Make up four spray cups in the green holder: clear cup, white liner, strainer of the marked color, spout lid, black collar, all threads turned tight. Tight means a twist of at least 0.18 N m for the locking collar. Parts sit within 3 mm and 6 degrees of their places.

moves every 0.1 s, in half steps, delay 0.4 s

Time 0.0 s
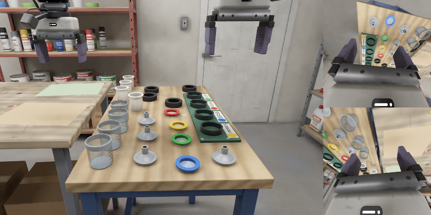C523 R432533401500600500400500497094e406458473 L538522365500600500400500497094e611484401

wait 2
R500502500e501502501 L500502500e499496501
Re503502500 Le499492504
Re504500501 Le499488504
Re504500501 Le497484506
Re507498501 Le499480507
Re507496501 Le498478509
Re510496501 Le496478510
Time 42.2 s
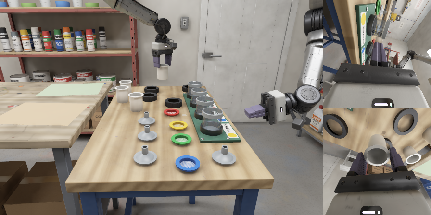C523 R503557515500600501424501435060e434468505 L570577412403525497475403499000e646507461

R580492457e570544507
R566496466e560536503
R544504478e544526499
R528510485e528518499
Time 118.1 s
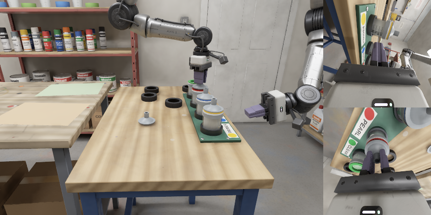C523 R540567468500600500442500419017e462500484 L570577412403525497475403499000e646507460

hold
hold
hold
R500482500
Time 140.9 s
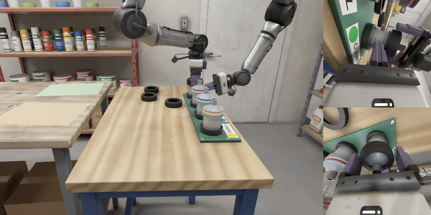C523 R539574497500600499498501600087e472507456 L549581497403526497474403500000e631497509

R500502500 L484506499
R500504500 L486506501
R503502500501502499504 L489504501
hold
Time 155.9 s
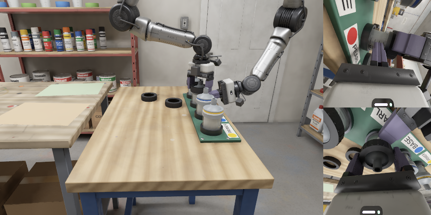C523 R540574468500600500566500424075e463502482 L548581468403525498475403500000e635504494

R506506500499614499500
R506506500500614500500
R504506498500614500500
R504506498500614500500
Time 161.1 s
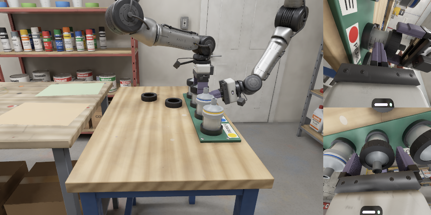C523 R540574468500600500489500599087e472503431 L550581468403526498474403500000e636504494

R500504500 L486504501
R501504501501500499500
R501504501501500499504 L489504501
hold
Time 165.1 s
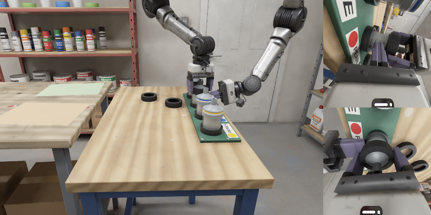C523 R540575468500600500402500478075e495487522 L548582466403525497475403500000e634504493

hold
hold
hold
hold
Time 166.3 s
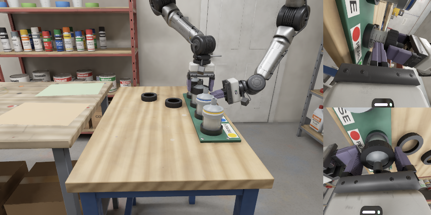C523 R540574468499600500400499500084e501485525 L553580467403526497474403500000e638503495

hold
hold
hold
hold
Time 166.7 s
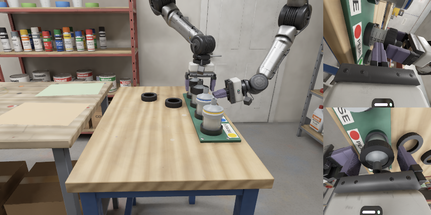C523 R540574468499600500400499500094e501485525 L555580467403526497474403500000e640502495

hold
R499500499
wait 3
R499484499500498500500 L499500489
R494464500500490500500 L499500477
R479444505500456500500 L498500460
R462438512500418500500 L498500452
R433464520501398499500 L496500442
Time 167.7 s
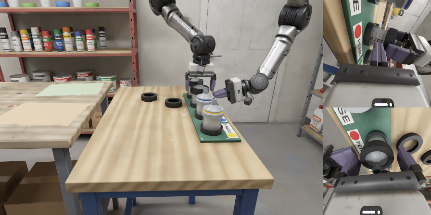C523 R540574468499600500400499500094e500485525 L555580467403526497474403500000e640502495

R413500527501394499500 L497500438e502512456
R408538527500394500500 L498502436
R419558524500396500500 L498502436501500499500
R444566517501406499500 L499500448
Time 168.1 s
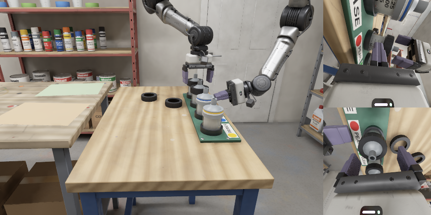C523 R536564469499600500405499470094e489483526 L555580460403526497474403500000e640504491

R465562512503416500500 L499500456
R485550505503438500500 L500500470
R493534502500458500500 L502500480
R499516501500480500500 L498500490
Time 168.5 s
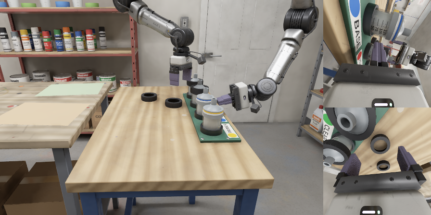C523 R519569474499600499452499413094e459483513 L555580447403526497474403499000e640506482

hold
hold
R500500500500500500500
R500504500
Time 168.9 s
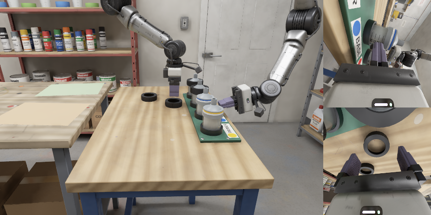C523 R514580475500600500497500400094e452487501 L555580440404526497474403499000e639507478

R501520499
R501540499500500497500
R501550499
R500548500500500500474
R500536500
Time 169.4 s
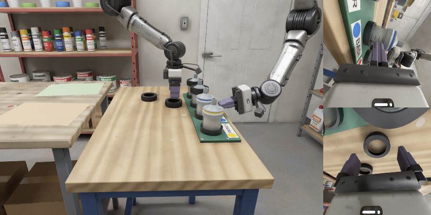C523 R513581475500600500500500400094e452487501 L554580439404526497474403499000e639507477

R501524499
hold
hold
R499500501
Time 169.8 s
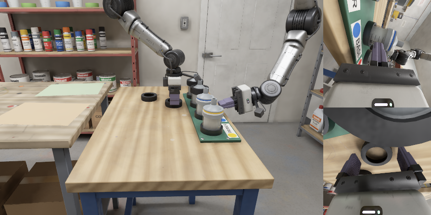C523 R514590475500600500500500400094e456491499 L554580439404526497474403499000e639507478

hold
hold
hold
R500486500500498500504
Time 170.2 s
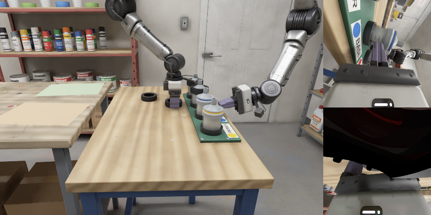C523 R514593475500600500500500400076e457492498 L554580439404526497474403499000e639507478

R500468500500488500500
R500446500500452500500
R501430499500412500500
R501420496500390500500
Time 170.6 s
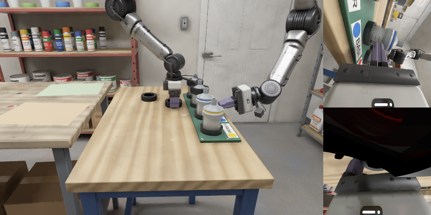C523 R514593475500600500501500400075e457492498 L554580439404526497474403499000e639507478

R504414493500386500500
R509412487500386500500
R517414478500386500500
R525422466500386500500
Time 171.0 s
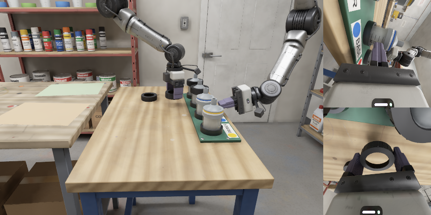C523 R514580475500600500542500409075e450489494 L554580439404526497474403499000e639507478

R533434455501386501500
R543452441501386501500
R551470433501386499500
R555486428501386499500
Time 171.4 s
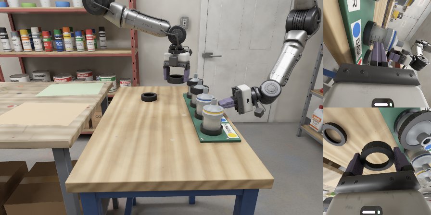C523 R516562472500600500595500469075e440488480 L554580439404526497474403499000e639507478

R556498427500386500500
R556506427500386500500
R552510428500388500500
R545512438501396499500e561488358
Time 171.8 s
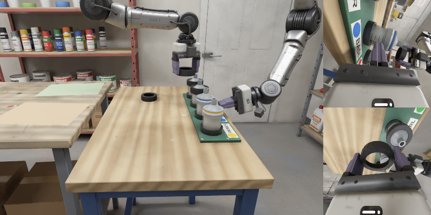C523 R525554460500600500588500548075e443493461 L554580439404526497474403499000e639507478

R536514452500410500500e568470345
R523514466500432500500e561464371
R512514481500454500500e544470416
R504510496503476500500e524484459
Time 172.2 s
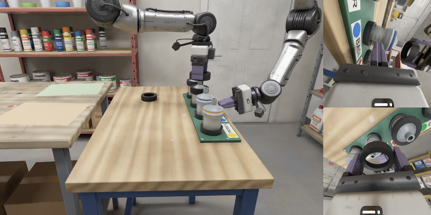C523 R536555445500600500526500597075e455497435 L554580439404526497474403499000e639507478

Re508494485
R500500500500500500500
hold
hold
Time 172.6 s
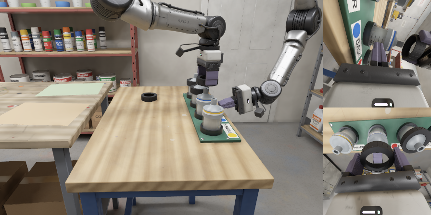C523 R541558439500600499481501598075e467491410 L554580439404526497474403499000e639507478

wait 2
R499510499e504498496 L497500500
R497520500e507496490 L494500500
R497532500e515496487 L494502500
R500542500e514502494 L494502500
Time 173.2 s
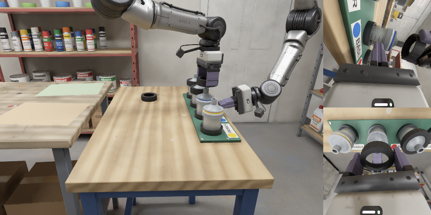C523 R541558439500600500480500598075e468490408 L554580439404526497474403499000e639507478

R501542499 L494502500
R500538500 L494502500
R499532501 L493502499
R499528501 L493502499
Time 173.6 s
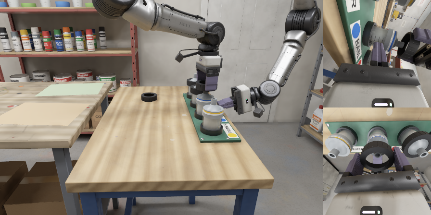C523 R540563439500600500480500598075e470490407 L553580439404526497474403499000e639508477

R500520500 L494502500
R500516500 L493502502
R501510501 L494502500
L493500499
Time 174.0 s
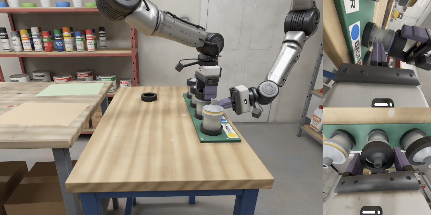C523 R540571439500600500480500598075e472491408 L552581439404526497474403499000e637508477

hold
hold
hold
hold
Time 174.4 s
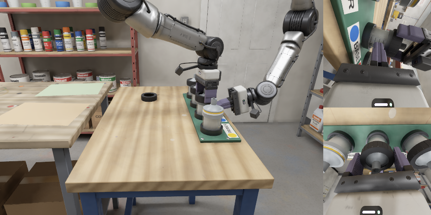C523 R540573439500600500480500598075e473492408 L551581439404526497474403499000e636508477

hold
L501500501
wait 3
R500506500500522500500 L494502500
R501506501500546500500 L489502501
R500506503500576500500 L487502499
R500506503500596500500 L492502500
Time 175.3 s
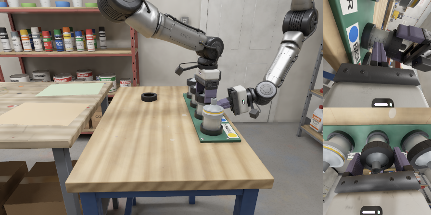C523 R540573439500600500480500598075e473492408 L550581439404526497474403499000e636508477

R500506503499606499500
R501506501499608499500
R503506503500610500500
R504506501500610500500e487524583
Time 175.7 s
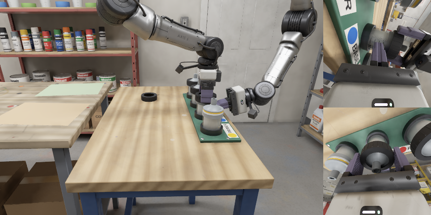C523 R540573439500600500519500598075e470495414 L549581439403526497474403499000e635509477

R504506501500608500500
R504506501499608499500
R504506501500610500500
R506506500500610500500
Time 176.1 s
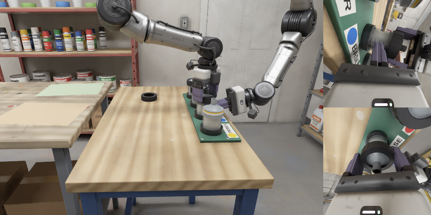C523 R540573439500600500582500558075e464499428 L549581439403526497474403499000e634509477

R506506500500608500500
R504506498499608499500
R504506498499610499500
R504506498500610500500
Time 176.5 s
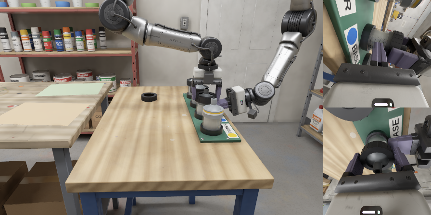C523 R541574439500600500599500484075e463503444 L549581439403526497474403499000e634509477

R504506498500610500500
R504506498499608499500
R503506497500608497500
R503506497500610497500
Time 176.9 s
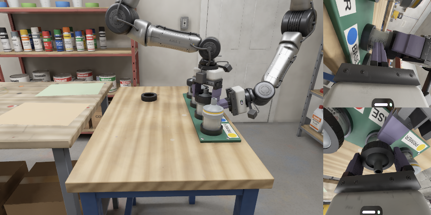C523 R541574439499600500559500420075e465505460 L549581439403526497474403499000e634509477

R503506497500610500500
R503506497500610500500
R503506497499608499500
R503506497499608499500
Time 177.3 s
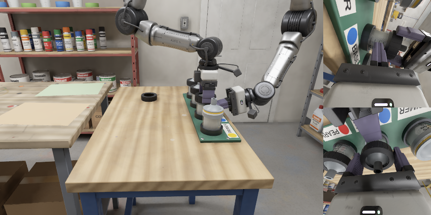C523 R541574439500600500487500401075e471506475 L549581439403526497474403499000e634509477

R503506497500610500500
R501506499500606500500
R501506499499590499500
R501506499499570499512 L494502500
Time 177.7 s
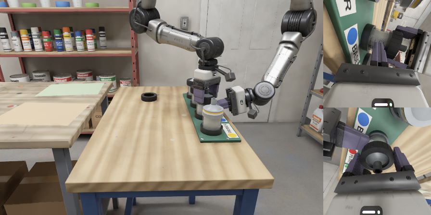C523 R541574439500600500421500438075e482505490 L549581439403526497474403499000e634509477

R501506499500546500500 L504500501
R501504499500528500500 L513496501
L513496501
hold
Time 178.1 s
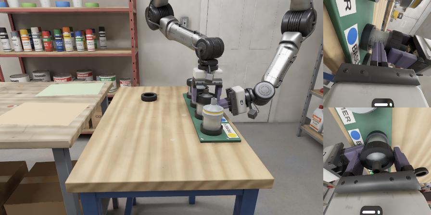C523 R541574438500600500400500502075e498501502 L549581439403526497474403499000e634509477

hold
hold
hold
hold
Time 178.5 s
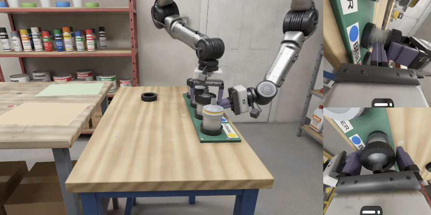C523 R541575438500600500402500519087e504500505 L551581439404526497474404499000e636508477

hold
hold
R500502500500478500500
R500500500500452500500
R499500499500420500500
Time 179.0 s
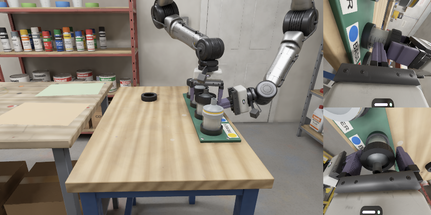C523 R541575438500600500402500519087e504500505 L551581439404526497474403499000e636508477

R500500500500398500500
R500500500500388500500
R499500501501386499500
R500500500501386499500
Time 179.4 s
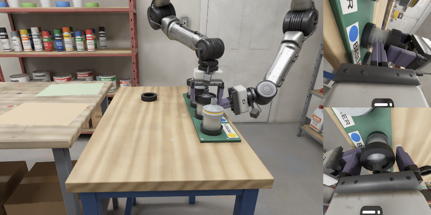C523 R541575438500600500400500497087e500501503 L551581439404526497474403499000e636508477

R500500500500384500500
R500500500500384500500
R500500500500386500500
R500500500500386500500
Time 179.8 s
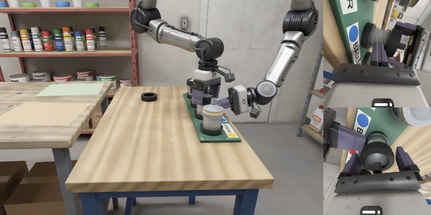C523 R541575438500600500433500425087e483505491 L551581439404526497474403499000e636508477

R500500500501386499500
R500500500503386500500
R500500500500386500500
R501500501500386500500
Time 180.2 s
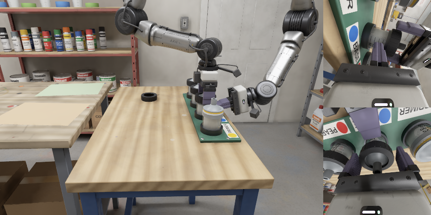C523 R541574438500600499510499401087e471506474 L551581439404526497474403499000e636508477

R500498500500386500500
R501498499500386500500
R501500499500386500500
R501500501501386501500
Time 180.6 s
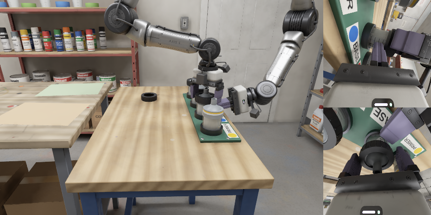C523 R541574439500600499580500440087e465505457 L551581439404526497474403499000e636508477

R500500500501386501500
R500498500503386500500
R500498500501386499500
R500500500500386500500e521478430
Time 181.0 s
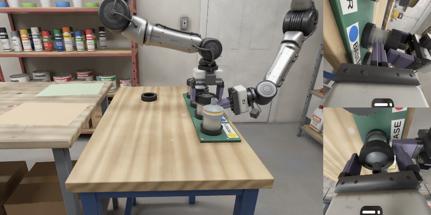C523 R541574439500600499598500519087e463502441 L551581439404526497474403499000e636508477

R501500501500390500481
R501500501501408501500
R500498500501434501500
R500500500500464500500 L494502500
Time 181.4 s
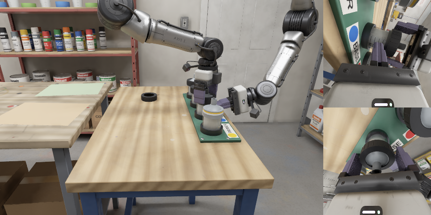C523 R541574439500600500553500585087e466498424 L551581439404526497474403499000e636508477

L489506501
R500502500 L484506499
R500504500 L486506498
L490504499
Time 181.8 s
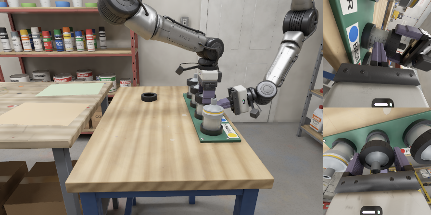C523 R541574439500600500496500600075e471494412 L551581439404526497474403499000e636508477

hold
hold
hold
R500504500501522499500 L490504499
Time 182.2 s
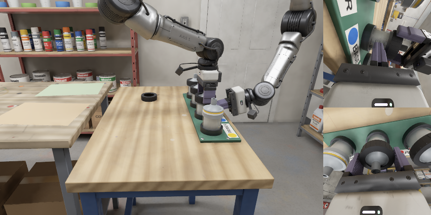C523 R541574439500600499493501600075e472493411 L549582439403526497474403499000e634509476

R500504500501548499500 L487504499
R501504501501578499500
R501504501501600499500
R501504501501610499500e474526579
R501504501501612499500
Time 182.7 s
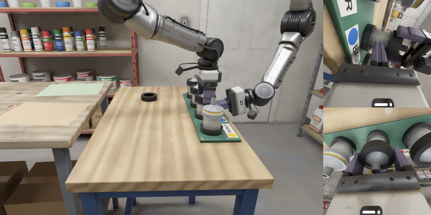C523 R541574439500600499498501600075e471494412 L549582439403526497474403499000e633509476

R501504501501612499500
R501504501501614499500
R501504501500614497500
R501504501500612497500
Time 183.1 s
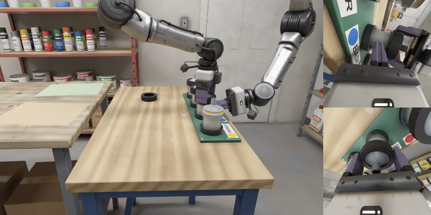C523 R541574439500600499558501581075e466498424 L549582439403526497475403499000e633509476

R503504503500612497500
R503504503499612499500
R503504503499612499500
R503504503500612497500
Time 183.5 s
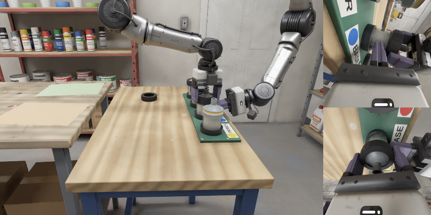C523 R541574439499600500599501515075e463502439 L549582439403525497475403499000e633509476

R504504501500614497500e525508588
R504504501499614499500
R504504501499612499500
R504504501499612499500
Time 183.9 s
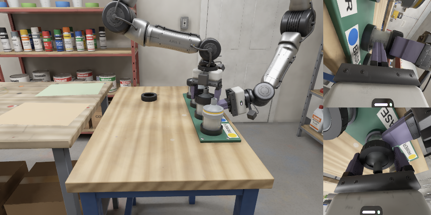C523 R540575439499600500581501441075e464505455 L549582439403526497474403499000e633509476

R504504501499612499500
R503504500499612499500
R503504500499614499500
R503504500499614499500
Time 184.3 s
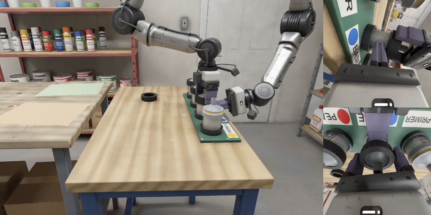C523 R540575439499600501514501401075e469506472 L549582439403526497474403499000e633509476

R503504500500612500500
R503504500500610500500
R503504500500598500500
R503504500500584500500
